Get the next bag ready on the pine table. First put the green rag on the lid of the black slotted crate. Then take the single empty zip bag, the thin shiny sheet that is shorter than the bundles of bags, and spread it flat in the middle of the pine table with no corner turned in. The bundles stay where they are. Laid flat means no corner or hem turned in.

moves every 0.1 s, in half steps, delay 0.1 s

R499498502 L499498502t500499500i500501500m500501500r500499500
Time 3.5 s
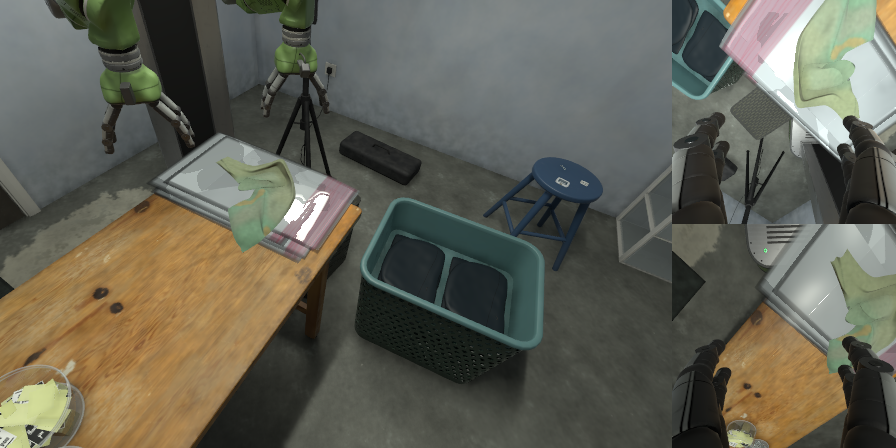C547 R413607398500600500596500528126t518426647i518574647m482574647r482426647e365561456 L483607444500600500404500471126t518574647i518426647m482426647r482574647e440560507

R499494496498504499500 L493504496500498500500t500494500i500506500m500506500r500494500
R502488488499508497500 L484514484500494500500t500488500i500512500m500512500r500488500
R503480478497516495500 L472528470500488500500t500489500i500512500m500512500r500488500
R505472466496524492500 L462542456500482500500t500491500i500511500m500511500r500489500
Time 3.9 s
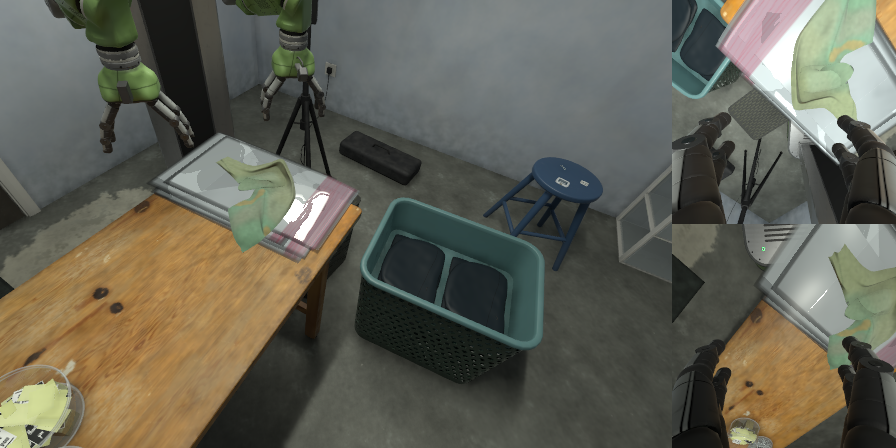C547 R414606396501600499597499525126t518426647i518574647m482574647r482426647e365560455 L481609442500600500405500468114t518565647i518435647m482435647r482565647e441560506

R506462456494528492500 L456552448498478499500t500494500i500504500m500504500r500496500
R507458454494532492500 L453560443498476499500t500495500i500504500m500504500r500496500
R507454452494534492500 L454564447498478499500t500495500i500504500m500504500r500496500
R507452452492532491500 L458562455497484501500t500501500
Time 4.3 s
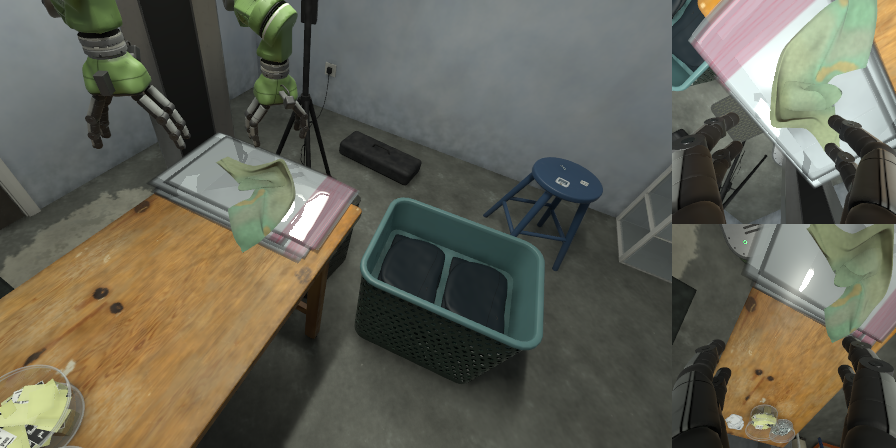C547 R416598386506600495600494503126t518426647i518574647m482574647r482426647e367558450 L472621430500600501411501454098t518556647i518442647m482442647r482558647e443563502

R507450452492532491500 L469552467497490501500t500499500i500503500m500503500r500497500
R507448452492534491500 L480540479t500502500
R507446452494534492500 L490524491498498499500t500493500i500512500m500512500r500488500
R509444452494532492500 L496508499498498499500t500499500i500501500m500501500r500499500
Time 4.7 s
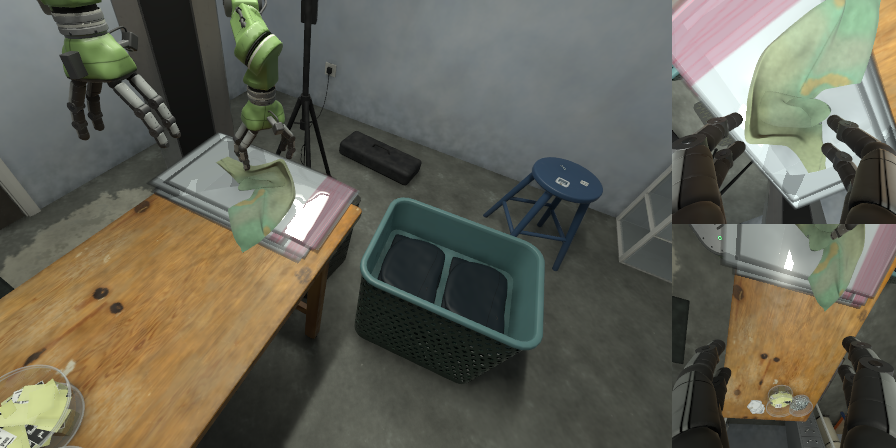C547 R417588375510599488597488479126t518426647i518574647m482574647r482426647e370555443 L466632424500600500414500448094t518556647i518446647m482446647r482554647e444565498

R508444454492530491500 Lt500494500i500507500m500507500r500493500
R507448458492528491500 Lt500501500i500494500m500494500r500506500
R504458468496524492500
R503470478497516495500
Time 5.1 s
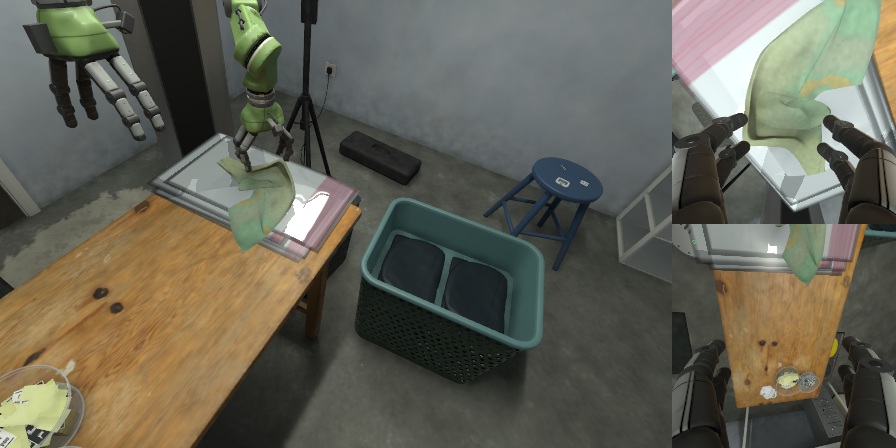C547 R419577366513597481589481459126t518426647i518574647m482574647r482426647e373550436 L466632424500600500415500447086t518552647i518450647m482450647r482550647e444565498

R502482488497510497500
hold
L497500501
hold
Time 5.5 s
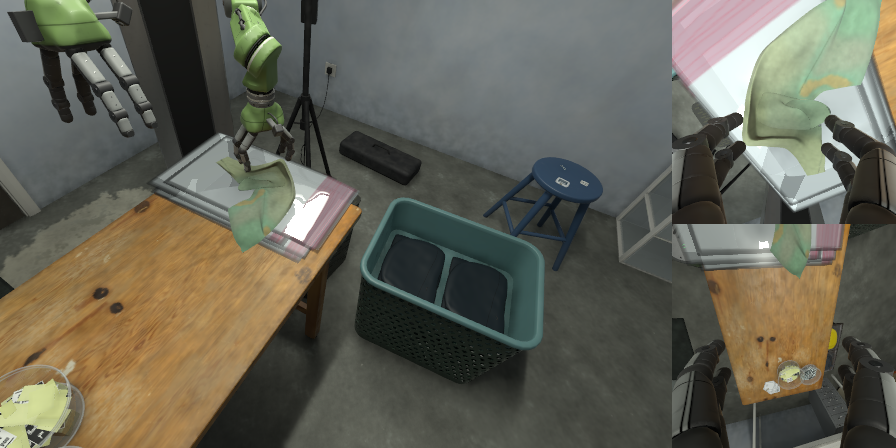C547 R420573363513597479586478454126t518426647i518574647m482574647r482426647e374548434 L466632424500600500415500447091t518553647i518446647m482446647r482554647e444565498

hold
hold
R497498501
R497498503 L499496502
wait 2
L497502501t500498500
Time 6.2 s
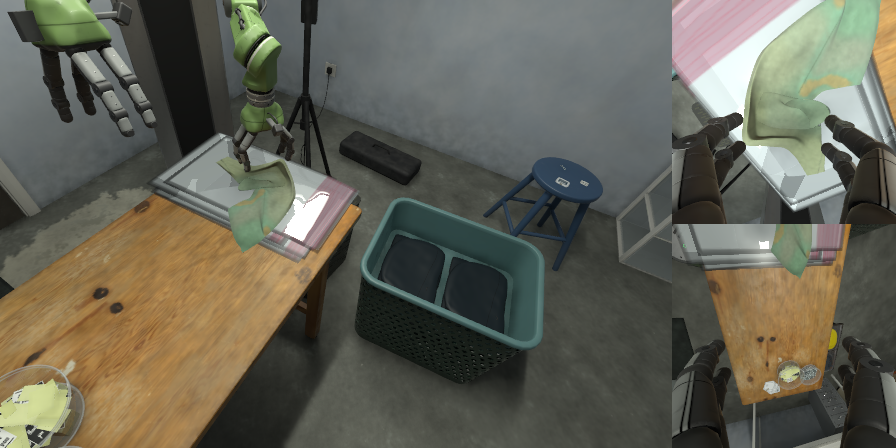C547 R420574363513597479586478454126t518426647i518574647m482574647r482426647e374548434 L466632424500600500415500448091t518553647i518446647m482446647r482554647e444565498

Rt500506500i500494500m500494500r500506500 L497516501t500493500i500504500m500504500r500496500
Rt500512500i500489500m500489500r500511500 L499534502
Rt500511500i500489500m500489500r500511500 L500552500t500497500i500504500m500504500r500496500
Rt500509499i500489499m500489499r500511499 L500562500i500504500m500504500r500496500
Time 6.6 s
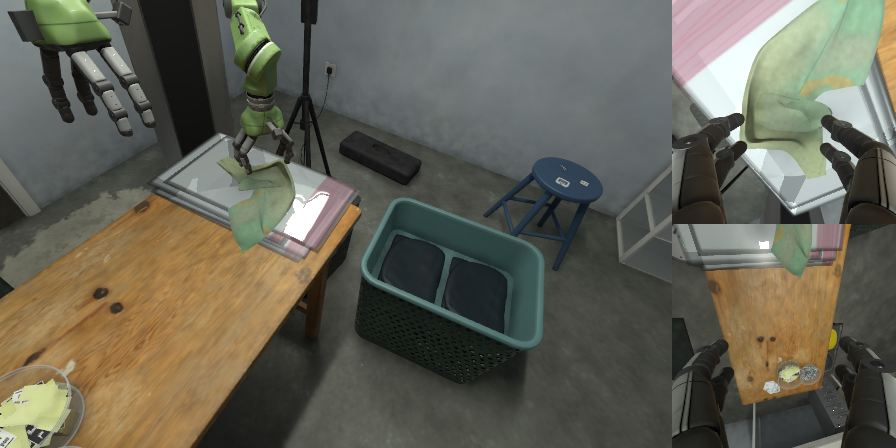C547 R420573363513597479586478454119t518432647i518568647m482568647r482432647e374548434 L466636424500600500415500448083t518548647i518448647m482448647r482552647e444566498

Rt500506500i500489500m500489500r500511500 L497556501i500504500m500504500r500496500
Rt500505500i500489500m500489500r500511500 L497540501i500504500m500504500r500496500
Rt500505500i500488500m500488500r500512500 L497518501t500498500i500504500m500504500r500496500
Rt500507500i500489500m500489500r500511500 L499504502i500504500m500504500r500496500
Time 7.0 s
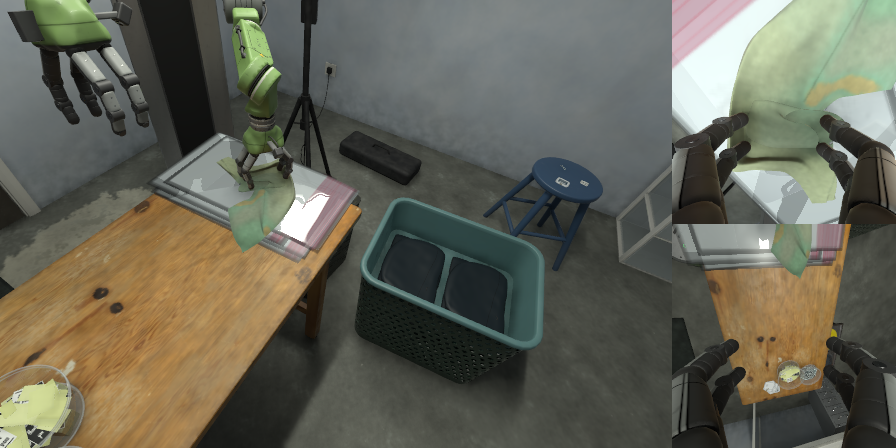C547 R420573363513597479586478454095t518442647i518554647m482554647r482446647e374548434 L466647423500600500415500447079t518548647i518453647m482453647r482547647e444568496

Rt500508500i500489500m500489500r500511500 Lt500497500i500505500m500505500r500495500
Rt500509500i500488500m500488500r500512500 Lt500497500i500505500m500505500r500495500
Rt500509500i500488500m500488500r500512500 Lt500497500i500505500m500505500r500495500
Rt500509500i500488500m500488500r500512500 Lt500497500i500505500m500505500r500495500
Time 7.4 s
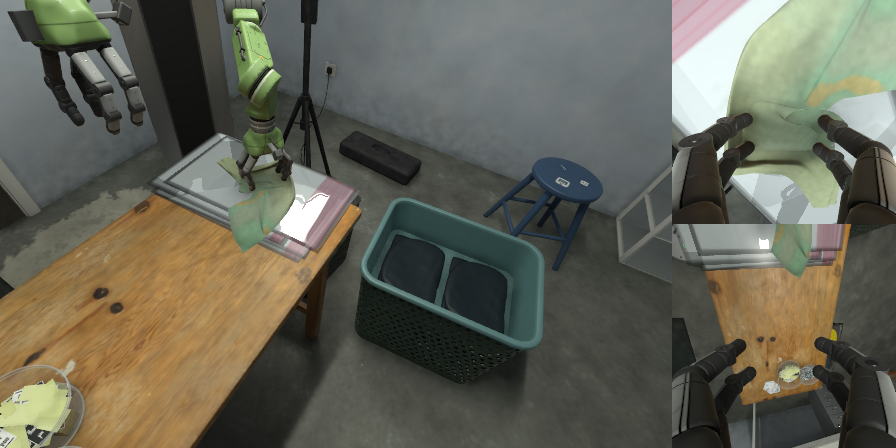C547 R420573363513597479586478454073t518452647i518540647m482540647r482460647e374548434 L466648423500600500415500448071t518545647i518457647m482458647r482543647e444569496

Rt500508500i500488500m500488500r500512500 Lt500496500i500505500m500505500r500495500
Rt500511500i500488500m500488500r500512500 Lt500495500i500505500m500505500r500495500
Rt500512500i500487500m500487500r500513500 Li500505500m500505500r500495500
Rt500512500i500489500m500489500r500511500 Lt500495500i500505500m500505500r500495500
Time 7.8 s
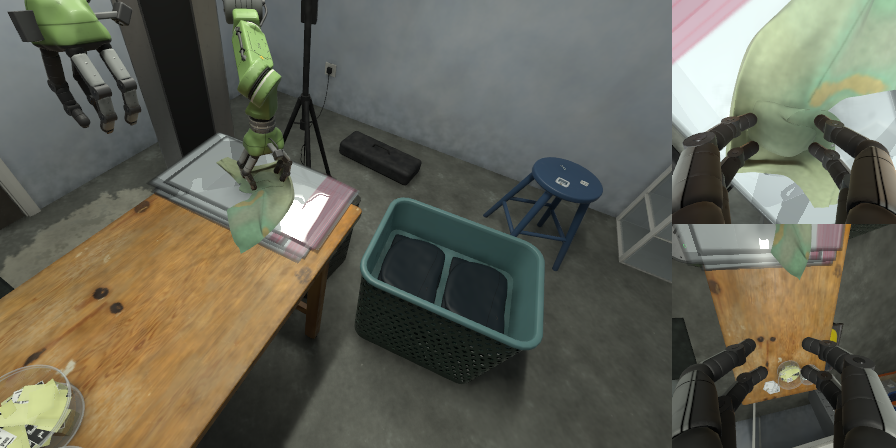C547 R420573363513597479586478454047t518463647i518526647m482526647r482474647e374548434 L466648423500600500415500448062t518540647i518462647m482463647r482538647e444569496

Rt500512500i500494500m500494500r500506500 Lt500495500i500505500m500505500r500495500
Rt500513500i500496500m500496500r500504500 Lt500495500i500505500m500505500r500495500
Rt500503499i500494498m500494498r500506498 Lt500494500i500506500m500506500r500494500
Rt500512495i500480491m500480491r500520491 Lt500494500i500506500m500506500r500494500
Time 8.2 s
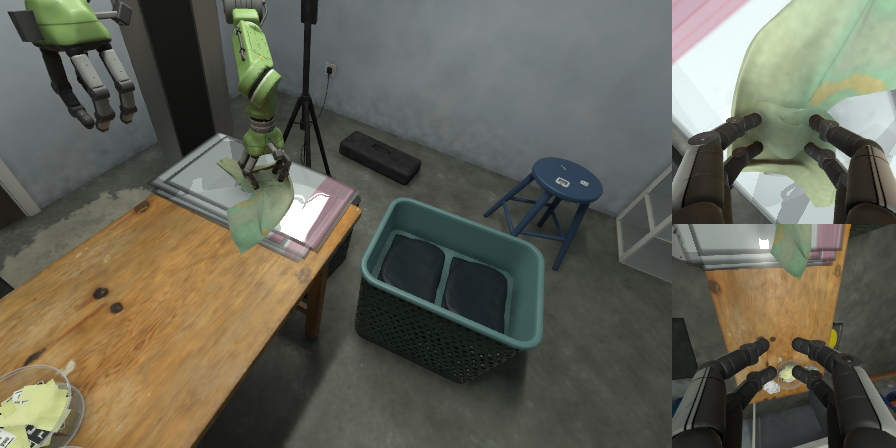C547 R420573363513597479586478454022t518479647i518516647m482516647r482484647e374548434 L466648423500600500415500448051t518535647i518467647m482468647r482532647e444569496

Rt500504500i500499500m500499500r500500499 Lt500494500i500506500m500506500r500494500
Rt500509498i500492497m500492497r500508497 Lt500494500i500506500m500506500r500494500
Rt500496502i500510504m500508503r500492503 Lt500493500i500506500m500506500r500494500
Rt500498501 Lt500494499i500506499m500506499r500494499
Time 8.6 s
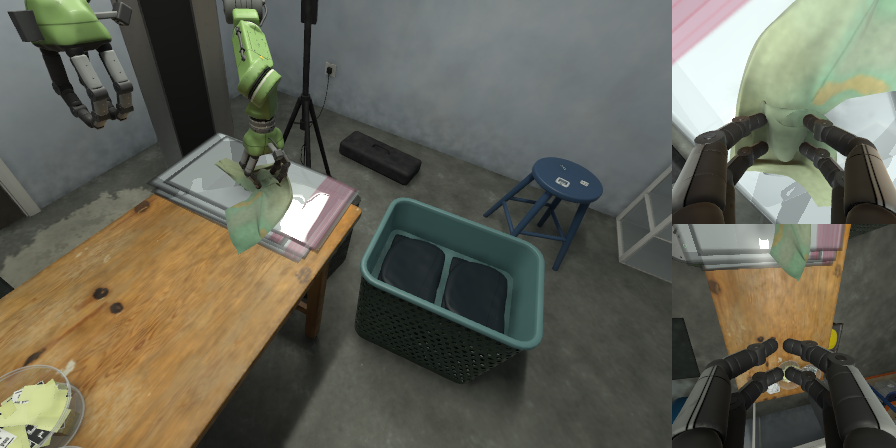C547 R420573363513597479586478454005t518487645i518508644m482508644r482491644e374548434 L466648423500600500415500448038t518528647i518474647m482475647r482526647e444569496

Rt500497502r500493503 Lt500493499i500506499m500506499r500494499
Lt500494500i500506500m500506500r500494500
Lt500495500i500505500
Lt500495500i500505500m500505500r500495500
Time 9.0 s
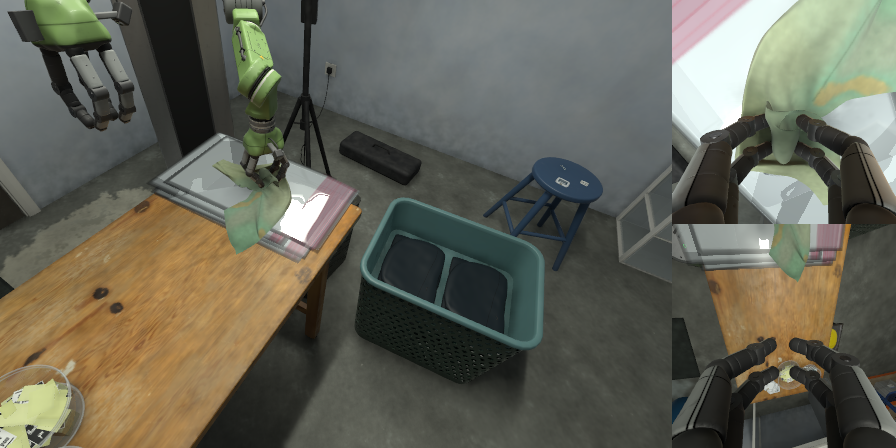C547 R420573363513597479586478454013t518485647i518514646m482514646r482486646e374548434 L466648423500600500415500448024t518520647i518480647m482481646r482519646e444569496

Lt500494500i500506500m500506500r500494500
L499496502i500506500m500506500r500494500
L502484501t500495500i500506500m500506500r500495500
L505466497t500494500i500506500m500506500r500494500
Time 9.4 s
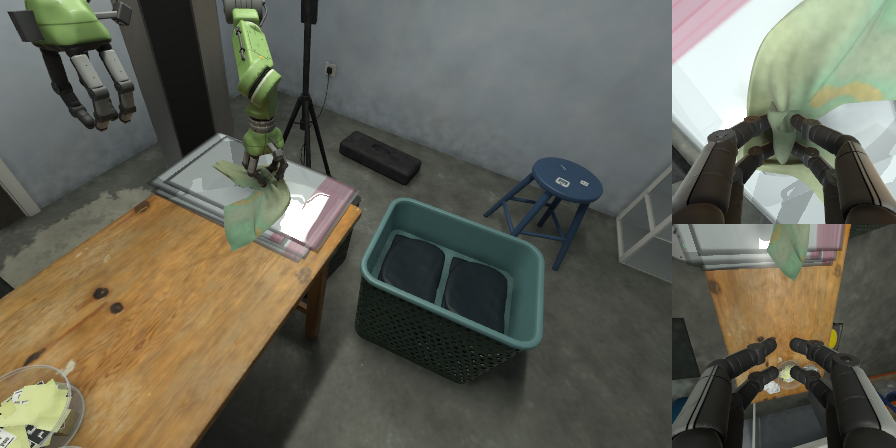C547 R420573363513597479586478454014t518485647i518514646m482514646r482485647e374548434 L466648423500600500415500448012t518513647i518485647m482487647r482513647e444569496

L508442494t500494500i500506500m500506500r500494500
L513422494t500494499i500507499m500506499r500494499e504488493
L515408492t500494499i500507499m500507499r500493499e506488489
L516402490t500493499i500507499m500508499r500493499
